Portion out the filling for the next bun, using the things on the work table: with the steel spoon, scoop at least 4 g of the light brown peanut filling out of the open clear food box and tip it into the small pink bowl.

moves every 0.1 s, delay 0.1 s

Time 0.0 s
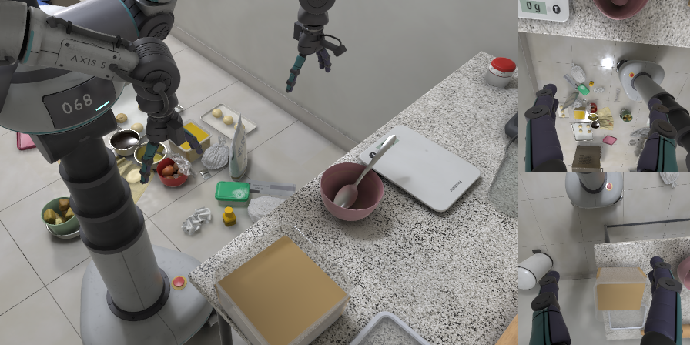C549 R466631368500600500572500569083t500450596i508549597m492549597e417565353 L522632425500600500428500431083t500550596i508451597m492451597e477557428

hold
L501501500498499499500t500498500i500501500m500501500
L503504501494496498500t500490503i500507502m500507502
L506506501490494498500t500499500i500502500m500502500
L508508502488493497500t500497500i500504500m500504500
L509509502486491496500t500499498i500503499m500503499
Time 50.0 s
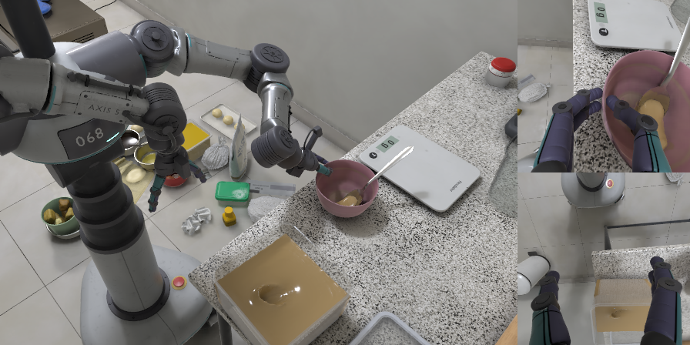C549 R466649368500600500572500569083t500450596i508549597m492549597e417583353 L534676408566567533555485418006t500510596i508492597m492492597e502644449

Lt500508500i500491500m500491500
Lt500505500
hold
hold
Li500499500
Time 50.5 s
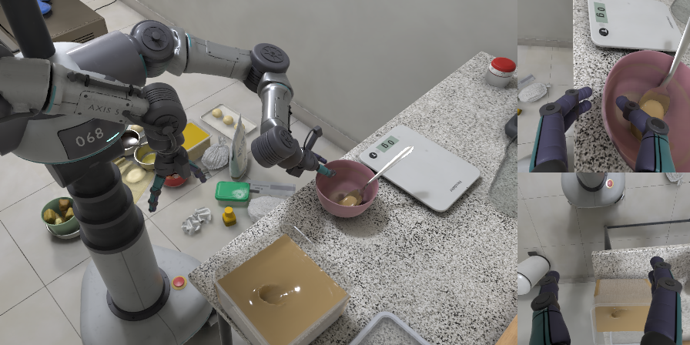C549 R466649368500600500572500569083t500450596i508549597m492549597e417583353 L534676408567567533555485418023t500518596i508483597m492483597e502644449

hold
hold
L495495498t500501500i500499500m500499500
L490490496t500502500i500498500m500498500e503493496
L487485494e505487494
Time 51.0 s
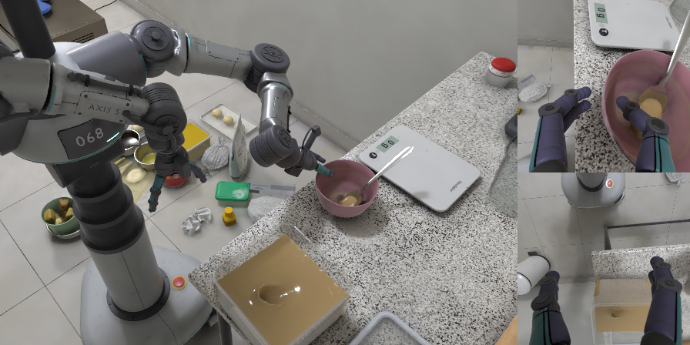C549 R466649368500600500572500569083t500450596i508549597m492549597e417583353 L533675407566567533555485418024t500518596i508483597m492483597e502644449

L485481494e507477492
L486477500t500502500i500498500m500498500e507467497
L489472509e505461507
L492469516t500503500i500497500m500497500e501465513
Re500500500 L495469518t500501500i500499500m500499500e497471518
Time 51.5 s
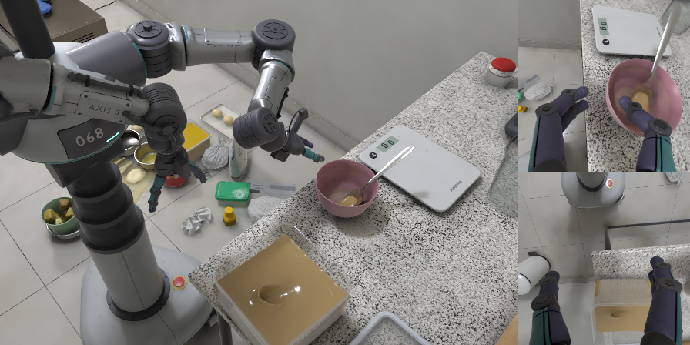C549 R466649368500600500572500569083t500450596i508549597m492549597e417583353 L526661409567567533555485418030t500521596i508480597m492480597e505627450

L497476515t500503500i500497500m500497500e496479516
L497485510e497488511
L498492504e498492503
L500497501e499496500
Le500501500
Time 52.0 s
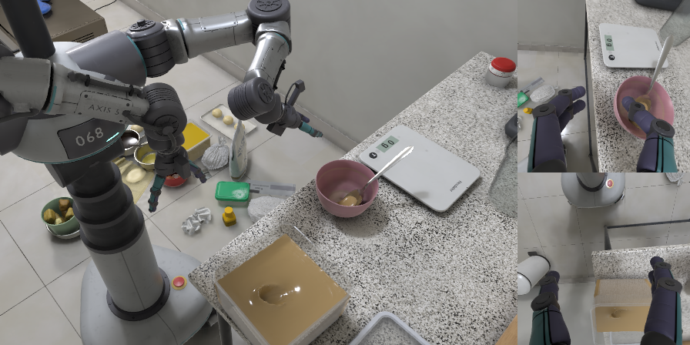C549 R466649368500600500572500569083t500450596i508549597m492549597e417583353 L525654413566567533555485418035t500524596i508477597m492477597e504620454

hold
hold
hold
hold
hold
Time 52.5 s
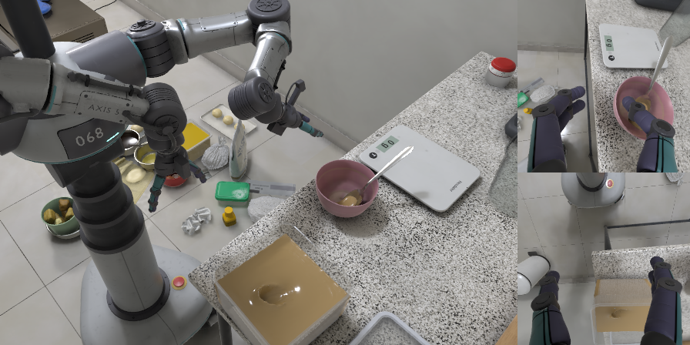C549 R466649368500600500572500569083t500450596i508549597m492549597e417583353 L525653413566567533555485418035t500524596i508477597m492477597e504620454

hold
hold
hold
hold
hold
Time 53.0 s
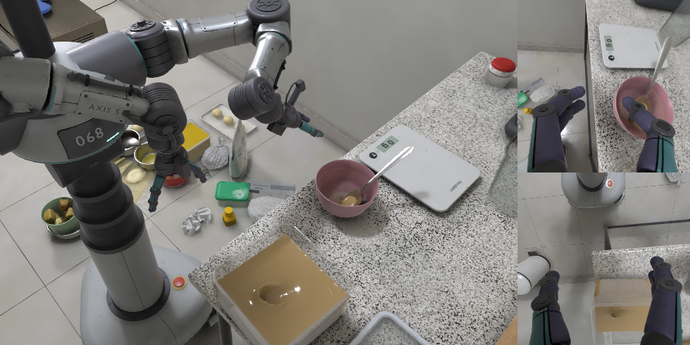C549 R466649368500600500572500569083t500450596i508549597m492549597e417583353 L525653413566567533555485418035t500524596i508477597m492477597e504620454

hold
hold
hold
hold
hold
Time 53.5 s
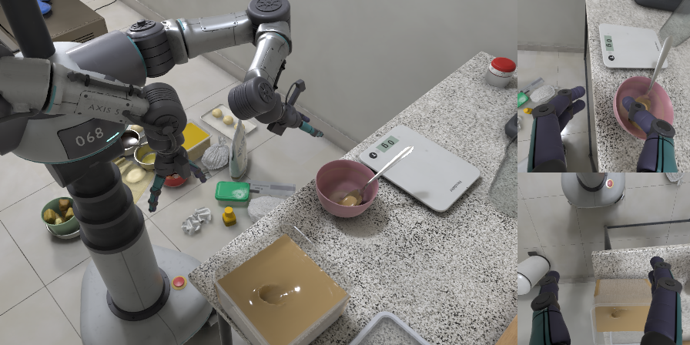C549 R466649368500600500572500569083t500450596i508549597m492549597e417583353 L525653413566567533555485418035t500524596i508477597m492477597e504620454

done
